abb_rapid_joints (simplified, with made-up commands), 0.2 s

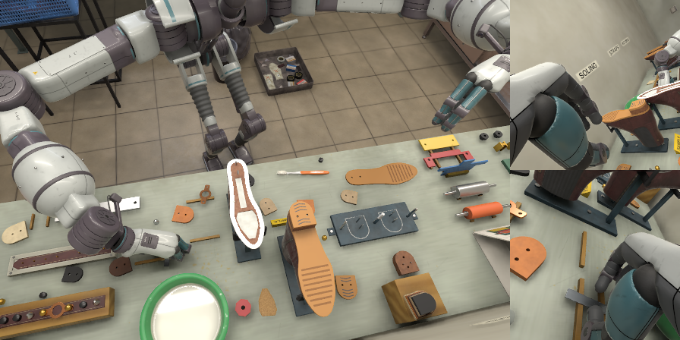R joints 127 81 -98 97 119 -56 -51, 691 -483 11, 1 2 -100, 56 83 3, 11, tips 24 35 133, 26 80 135, 9 54 93. L joints 137 52 -78 77 146 -65 -53, 829 205 383, 11 -52 -84, -20 82 -54, 31, tips 22 -32 153, 30 -83 155, 6 -83 155. Torso joints 280. Base. Camera 1012 -409 909, -43 27 -86, 48 88 3
T_ROB_R: MoveAbsJ [127.1,81.0,-97.9,96.5,118.6,-55.7,-51.2], v10, fine, tool0;
T_ROB_R: g_MoveTo 11.5;
T_ROB_R: Set_thumb [24.4,35.3,133.0];
T_ROB_R: Set_index [26.2,80.2,135.0];
T_ROB_R: Set_middle [8.7,54.2,92.8];
T_ROB_L: MoveAbsJ [136.5,52.1,-78.5,76.8,145.7,-65.0,-52.7], v10, fine, tool0;
T_ROB_L: g_MoveTo 30.5;
T_ROB_L: Set_thumb [21.7,-32.3,153.5];
T_ROB_L: Set_index [29.5,-83.0,154.9];
T_ROB_L: Set_middle [5.5,-83.5,154.8];
Set_torso [279.9];
Set_base [0.0,0.0,0.0];

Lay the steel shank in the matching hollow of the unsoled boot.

T_ROB_R: MoveAbsJ [126.7,80.9,-97.9,96.5,118.6,-55.2,-51.5], v30, fine, tool0;
T_ROB_R: Set_thumb [24.4,36.1,133.0];
T_ROB_R: Set_index [25.9,80.6,134.9];
T_ROB_R: Set_middle [8.7,54.2,92.9];
T_ROB_L: g_MoveTo 30.6;
T_ROB_L: Set_thumb [21.4,-32.1,153.4];
T_ROB_L: Set_index [29.5,-82.9,154.9];
T_ROB_L: Set_middle [5.5,-83.6,154.7];
Set_base [-0.1,-0.1,0.0];
